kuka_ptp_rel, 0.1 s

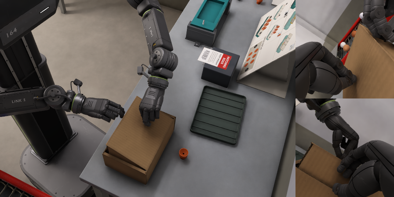R joints -13 16 -45 111 -64 -25 79, 391 35 119, 58 39 -71, 72 16 67, 17, tips 12 25 104, 20 55 105, 5 54 105, -8 34 56, -18 33 50. L joints 30 40 -53 97 -91 36 120, 488 61 129, 25 -33 -91, -18 91 -38, 0, tips 13 -38 103, 20 -37 104, 5 -40 104, -8 -35 48, -18 -35 44. Torso joints 903. Base. Camera 797 -353 989, -34 46 -82, 80 60 0

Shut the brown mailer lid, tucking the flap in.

R: PTP_REL {A1 4.02, A2 2.36, A3 -1.96, A4 2.43, A5 8.20, A6 -4.76, A7 -5.67}
R: GRIP(10.0)
R: SET_thumb({thumb_x 0.0, thumb_y 0.9, thumb_z 0.0})
R: SET_index({index_x 0.0, index_y -1.0, index_z 0.0})
R: SET_middle({middle_x -0.1, middle_y -1.1, middle_z 0.1})
L: PTP_REL {A1 -0.24, A2 -0.11, A3 -0.04, A4 -0.22, A5 0.11, A6 -0.16, A7 -0.40}
L: SET_thumb({thumb_x 0.0, thumb_y -2.3, thumb_z -1.4})
L: SET_middle({middle_x -0.2, middle_y 1.3, middle_z -0.6})
